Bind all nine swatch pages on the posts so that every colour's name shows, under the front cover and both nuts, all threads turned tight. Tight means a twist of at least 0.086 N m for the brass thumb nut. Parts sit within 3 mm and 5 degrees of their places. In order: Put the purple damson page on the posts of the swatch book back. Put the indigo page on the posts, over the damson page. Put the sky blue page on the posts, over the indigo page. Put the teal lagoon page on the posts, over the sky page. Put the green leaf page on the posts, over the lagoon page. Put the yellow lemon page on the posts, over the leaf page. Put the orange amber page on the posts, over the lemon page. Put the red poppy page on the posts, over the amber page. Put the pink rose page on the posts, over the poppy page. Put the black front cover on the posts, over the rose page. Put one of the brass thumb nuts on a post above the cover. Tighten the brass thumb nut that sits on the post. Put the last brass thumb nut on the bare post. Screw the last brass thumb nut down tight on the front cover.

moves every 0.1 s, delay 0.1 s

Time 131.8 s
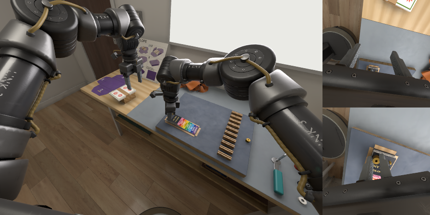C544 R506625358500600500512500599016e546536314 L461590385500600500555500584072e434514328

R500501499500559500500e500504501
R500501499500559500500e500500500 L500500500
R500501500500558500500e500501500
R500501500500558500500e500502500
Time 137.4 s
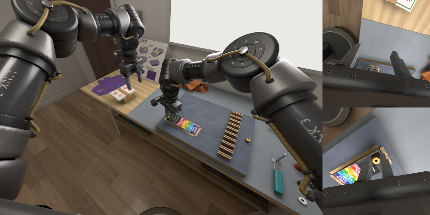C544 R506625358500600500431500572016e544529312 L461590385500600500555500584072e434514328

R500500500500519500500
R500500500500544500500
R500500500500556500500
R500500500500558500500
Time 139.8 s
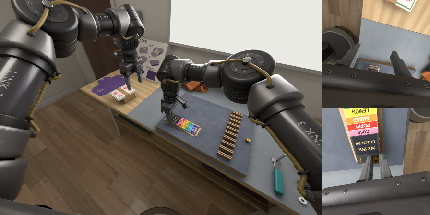C544 R507625358500600500445500416016e547538315 L461590385500600500555500584072e434514328

R500500500500559500500e500501500
R500500500500558500500e500501500
R500500500500558500500
R500500500500555500500e501506501
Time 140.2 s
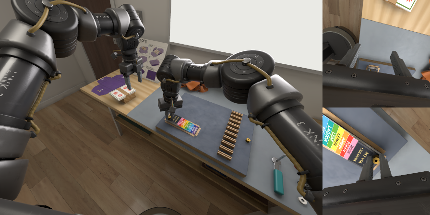C544 R506625358500600500401500483016e547539315 L461590385500600500555500584072e434514328

R500500500500536500500
hold
hold
R500500500500500500500
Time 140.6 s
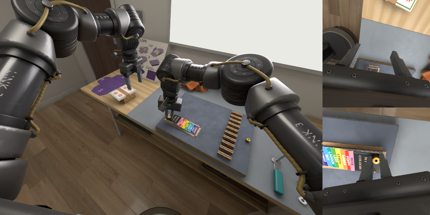C544 R506625358500600500403500525016e547541315 L461590385500600500555500584072e434514328

hold
R500500500500500500510
R500500500500499500507
R500500500500486500500
R500500500500464500500
R500499499500448500500
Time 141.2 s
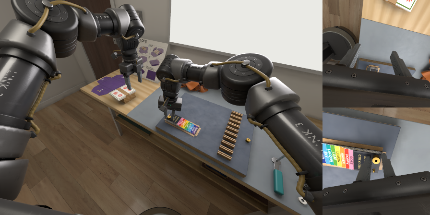C544 R506625358500600500401500512023e547540315 L461590385500600500555500584072e434514328

R500499499500442500500
R500500500500442500500
R500500500500442500500e496483496
R500500500500442500500
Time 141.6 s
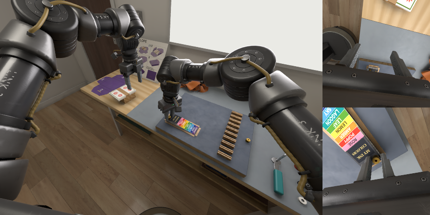C544 R506625358500600500422500437023e546536314 L461590385500600500555500584072e434514328

R501499499500442500500e499494499
R500499499500442500500
R501500500500442500500e501500500
R501500501500442500500e500500500
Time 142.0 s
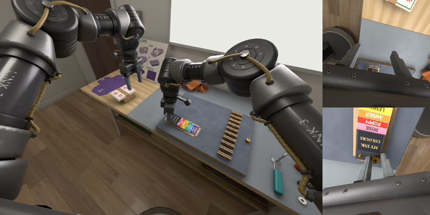C544 R506625358500600500494500400023e545532313 L461590385500600500555500584072e434514328

R500500500500442500500e501503501
R500499500500442500500
R500500499500442500500e500500500
R500500500500442500500e500501500
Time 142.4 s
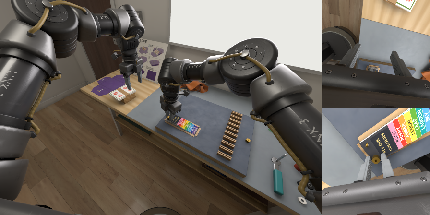C544 R507625358500600500569500427023e545532313 L461590385500600500555500584072e434514328

R500501500500441500500e500501500
R500500500500442500500e500500500
R500499500500442500500e501500500
R500499500500442500500e500500500
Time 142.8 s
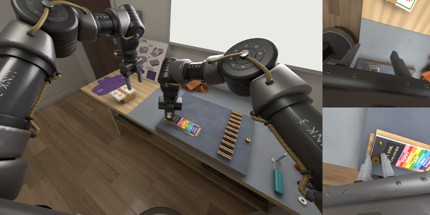C544 R506625358500600500600500502023e545532313 L461590385500600500555500584072e434514328

R500500500500442500500e500500500
R500500500500442500500e500500500
R500500500500441500500e501500500
R500500499500442500500e501500500
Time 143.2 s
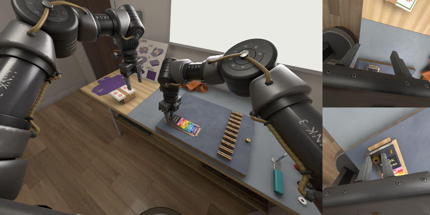C544 R507625358500600500567500574023e545532313 L461590385500600500555500584072e434514328

R500500499500442500500e501500500
R500500500500442500500e500500500
R500499500500442500500e500500500
R500500500500441500500
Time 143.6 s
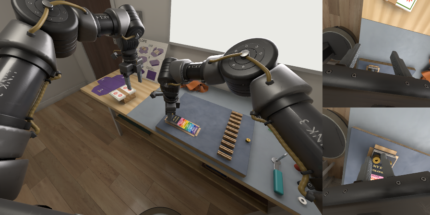C544 R507625358500600500491500600023e545532313 L461590385500600500555500584072e434514328

R500500500500441500500e497493498
R500499500500454500485
R500499499500475500500
R500500500500504500500
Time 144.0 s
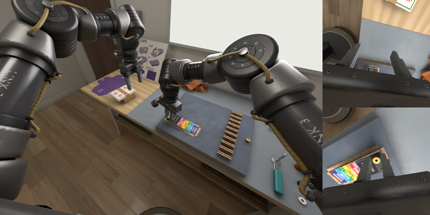C544 R506625358500600500428500569022e544530313 L461590385500600500555500584072e434515328

R500501500500533500500
R500501500500551500500
R500501500500558500500
R500501500500559500500
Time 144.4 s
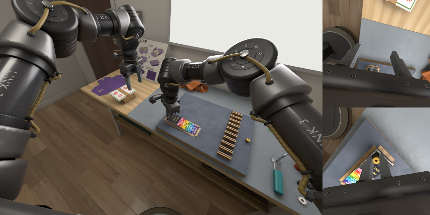C544 R506625358500600500467500594015e545532313 L461590385500600500555500584072e434515328

R500501500500559501500
R500501500500559501500
R501501500500559500500e503507501
R500501500500559500500e500501500
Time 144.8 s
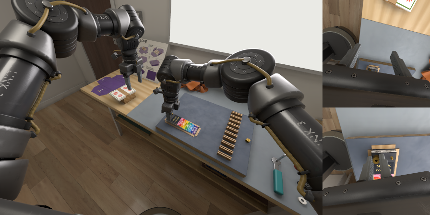C544 R506625358500600500547500588015e547538315 L461590385500600500555500584072e434514328

R500501500500559500500e500500500
R500501499500559500500e500500500
R500501499500558500500
R500501499500558500500e500501500
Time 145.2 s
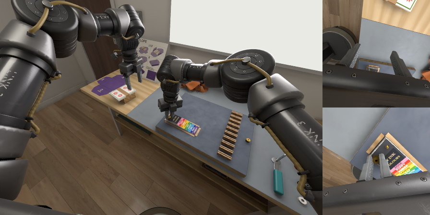C544 R506625358500600501597500524015e547538315 L461590385500600500555500584072e434514328

R500501499500558500500e500499500
R500501499500558500500e499499500
R500501500500558500500e500501500
R500501500500559501500e500500500
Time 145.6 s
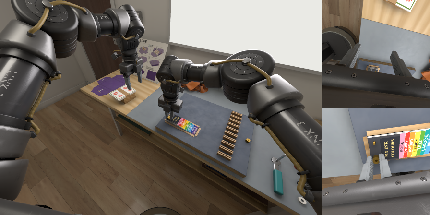C544 R507625358500600501584500445015e547539315 L461590385500600500555500584072e434514328

R500501500500559501500e500500500
R500500500500558500500e500501500
R500500500500559500500e499501500
R500501500500558500500e500500500
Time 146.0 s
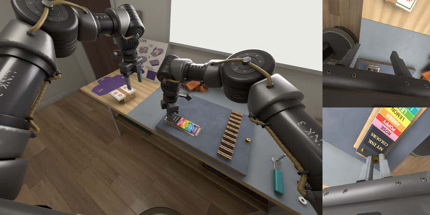C544 R507625358500600500516500401015e547538315 L461590385500600500555500584072e434514328

R499501500500558500500e500501500
R499501500500559500500e500500500
R499500500500559501500e500499500
R500500500500558501500e501499500
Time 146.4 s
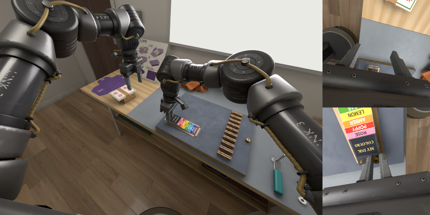C544 R506625358501600500438501422015e547539315 L461590385500600500555500584072e434515328

R500501500500558500500e501501500
R500500500500559500500
R500500501500558500500
R501501501500546500500
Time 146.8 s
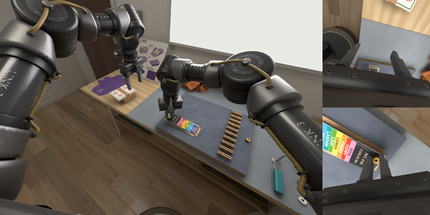C544 R507625358500600500400500493015e547539315 L461590385500600500555499584072e434514328

R500500500500524500500
hold
hold
R500500500500499500510
R500500500500494500508
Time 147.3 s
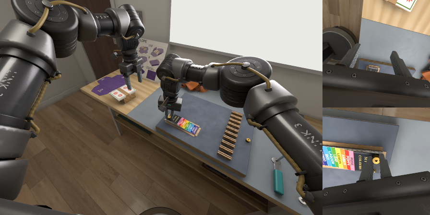C544 R506625358500600500403500524015e547542315 L461590385500600500555500584072e434514328

R500500500500476500500e500492499
R500500500500456500500
R500500499500445500500
R500500499500442500500
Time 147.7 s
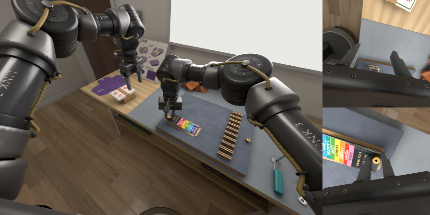C544 R506625358500600500400500493023e547540315 L461590385500600500555500584072e434515328

R500500500500442500500e497483496
R500500500500442500500
R501499500500442500500
R500499500500443500500e500495499
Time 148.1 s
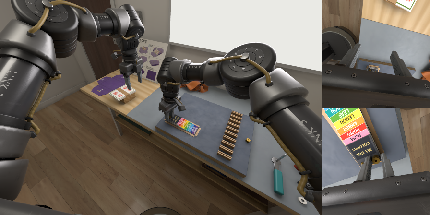C544 R506625358500600500438500422023e546534314 L461590385500600500555500584072e434514328

R500500500500443500500
R500501500500443500500e501501500
R500500500500442500500e502501500
R500500500500442500500e502501500
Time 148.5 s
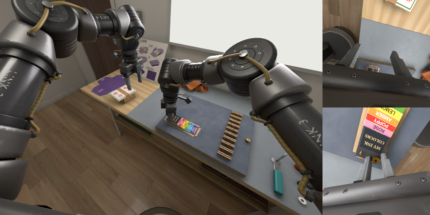C544 R506625358500600500514500401023e545532313 L461590385500600500555500584072e434515328

R500499500500442500500e501500500
R500500499500442500500e501500500
R500500500500443500500e500500500
R500500500500443500500e500500500
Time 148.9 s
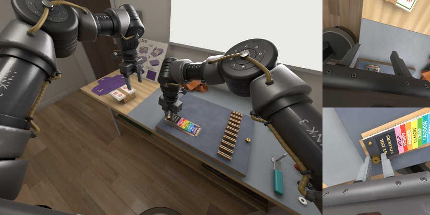C544 R506625358500600500582500443023e545532313 L461590385500600500555500584072e434514328

R500499500500442500500e500500500
R500499500500443500500e500500500
R500500500500443500500e501501500
R500500500500442500500e500500500
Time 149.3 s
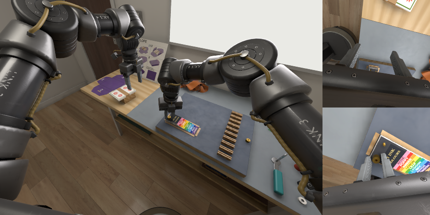C544 R506625358500600500598500521023e545533313 L461590385500600500555500584072e434515328

R500500500500442500500e500500500
R500500500500442500500e500497499
R500500499500442500500e501500500
R500499500500443500500e501500500
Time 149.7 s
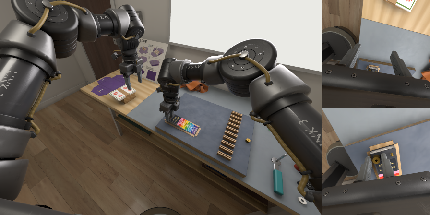C544 R506625358500600500551500586023e545532313 L461590385500600500555500584072e434515328

R500500500500443500500e501501500
R500500500500443500500e500500500
R500500500500442500500e500500500
R500500500500446500485
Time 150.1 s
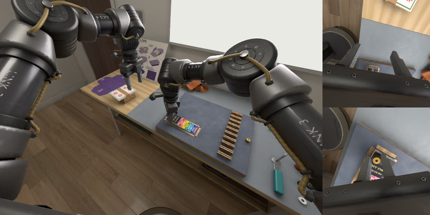C544 R506625358500600500472500596023e545532313 L461590385500600500555500584072e434514328

R500500499500464500500
R500499500500488500500
R500500500500519500500
R501500500500544500500
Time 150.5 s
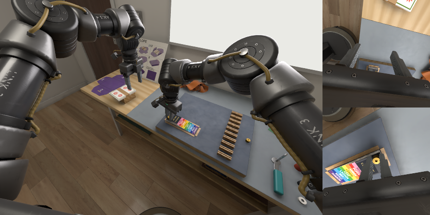C544 R506625358500600500429500570015e545531313 L461590385500600500555500584072e434515328

R501500500500557500500
R500500500500559500500
R500500500500559500500
R500500499500558500500
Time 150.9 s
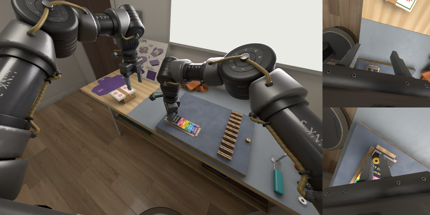C544 R506625358501600500491500600015e546536314 L461590385500600500555500584072e434514328

R500500500500558500500e504506501
R500500500500558500500e502501500
R500500500500558500500e502500500
R500500499500558500500e501499500
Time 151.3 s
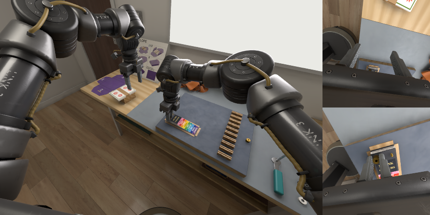C544 R506625358500600500567500574015e547539315 L461590385500600500555500584072e434514328

R500500499500558500500e501499500
R500500499500559500500e501500500
R500500500500558500500e501500500
R500500500500558500500e500500500
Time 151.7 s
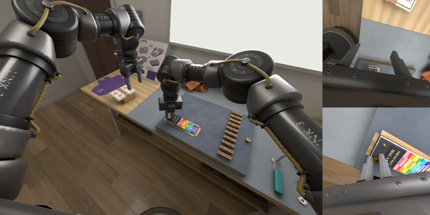C544 R507625358500600500600500501015e547539315 L461590385500600500555500584072e434515328

R500500500500558500500e500500500
R500500500500558500500e500501500
R500500500500559500500e500500500
R500500500500559500500e500500500
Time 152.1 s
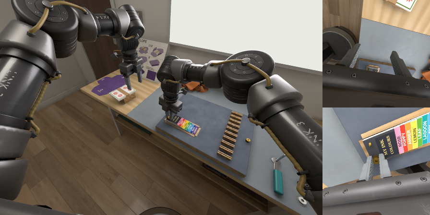C544 R507625358500600500568500427015e547539315 L461590385500600500555500584072e434514328

R499500500500558500500e500500500
R499500499500558500500e500500500
R500500500500558500500e499500500
R500500500500559500500e500500500
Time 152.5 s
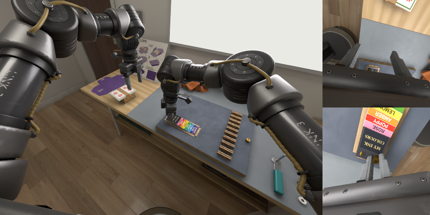C544 R506625358500600500493500400015e547539315 L461590385500600500555500584072e434514328

R500500500500559500500e500500500
R500500500500558500500e500501500
R500500500500558500500e500501500
R500500500500558500500
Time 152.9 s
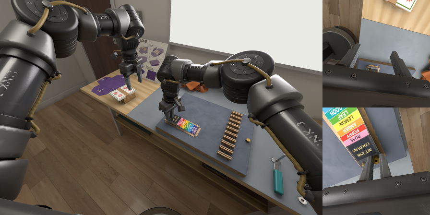C544 R506625358500600500421500439015e547539315 L461590385500600500555500584072e434515328

R500500500500559500500
R500500500500555500500e500508501
R501500500500536500500
hold
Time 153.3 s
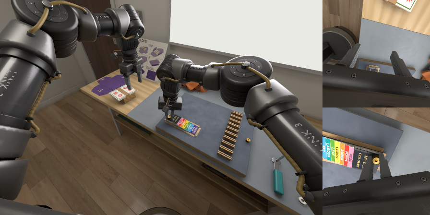C544 R506625358500600500401500515015e547542315 L461590385500600500555500584072e434514328

hold
hold
R500500500500499500510
R500500500500494500508
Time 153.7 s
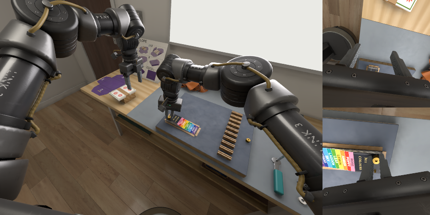C544 R507625358500600500404500527015e548542315 L461590385500600500555500584072e434514328

R500500500500475500500
R500500499500455500500
R500500499500445500500
R500499500500442500500
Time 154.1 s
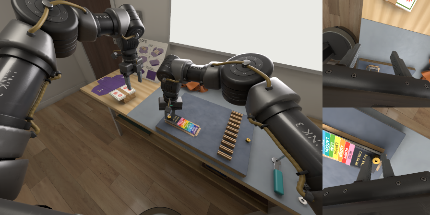C544 R507625358500600500401500484023e547540315 L461590385500600500555500584072e434514328

R500499500500442500500
R500500499500441500500e496485497
R500500499500442500500
R500499500500442500500
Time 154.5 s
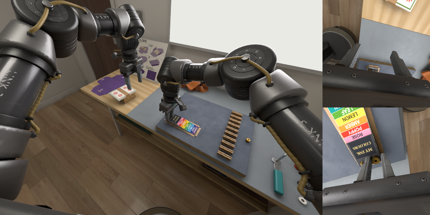C544 R506625358500600500444500417023e546536314 L461590385500600500555500584072e434514328

R500499500500442500500e499496499
R500500500500441500500e500500500
R500501500500442500500e500501500
R501500500500442500500e500500500
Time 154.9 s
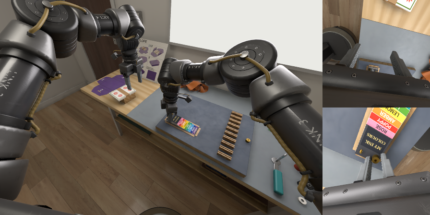C544 R506625358500600500523500403023e545533314 L461590385500600500555500584072e434515328

R500499500500442500500e500500500
R500499500500443500500e500500500
R500500499500442500500e500501500
R500500500500442500500e501500500
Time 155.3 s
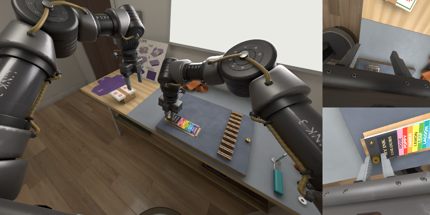C544 R507625358500600500587500451023e545533314 L461590385500600500555500584072e434515328

R500500500501442500500e500498500
R500500500501442500500e500499500
R500500499500442500500e500500500
R500499500500442500500e500500500
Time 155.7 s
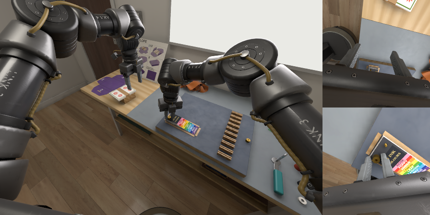C544 R506625358500600501595500530023e545532313 L461590385500600500555500584072e434514328

R500500500500442500500e500500500
R500500500500442500500e500500500
R500500500500442500500e500502501
R500500500500442500500e500500500
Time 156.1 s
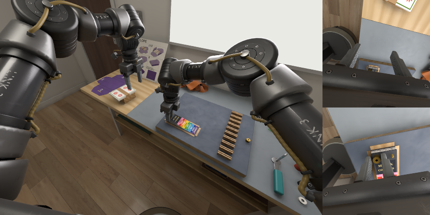C544 R507625358500600500542499591023e545532313 L461590385500600500555500584072e434514328

R500500500500442500500e499500500
R500499500500442500500e499500500
R500499500500441500500
R500500499500445500485
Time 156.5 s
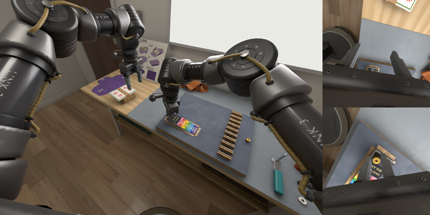C544 R506625358500600500462500593023e545532313 L461590385500600500555500584072e434514328

R500500499500464500500
R500500499500487500500
R501500501500519500500
R501500501500544500500
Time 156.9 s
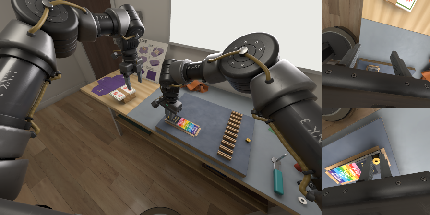C544 R506625358500600500429500571016e544530313 L461590385500600500555500584072e434514328

R501500500500557500500
R501500500500558500500
R501500500500558500500
R501500499500558500500
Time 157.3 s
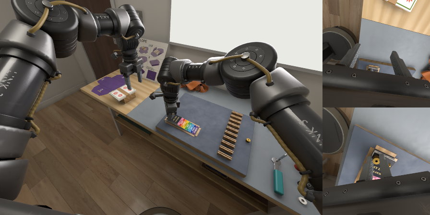C544 R506625358500600500499500600016e546534314 L461590385500600500555500584072e434514328

R501500499500559500500
R501500500500558500500e501506501
R501500500500559500500e500501500
R501500499500558500500e500499500
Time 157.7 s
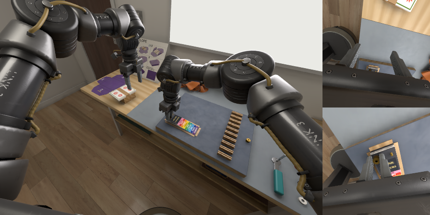C544 R506625358500600500573500568016e547539315 L461590385500600500555500584072e434514328

R500500499500558500500e500500500
R500500500500558500500e499500500
R500500500500559500500e499501500
R500500500500559500500e500500500
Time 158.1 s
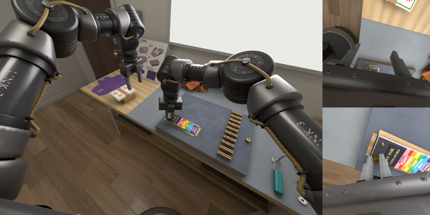C544 R507625358500600500600500492015e547539315 L461590385500600500555500584072e434515328

R500500499500559500500e500500500
R500500499500559500500e499499500
R500500500500559500500e500500500
R500500500500560500500e500501500
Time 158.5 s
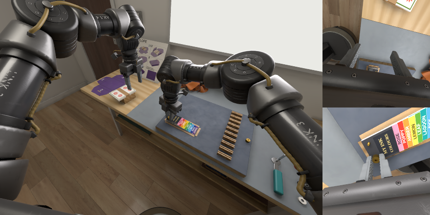C544 R506625358500600500562500422016e547539315 L461591385500600500555500584072e434515328

R500500499500559500500e500501500
R500500499500558500500e500500500
R501500499500559500500e500500500
R501500499500559500500e500501500
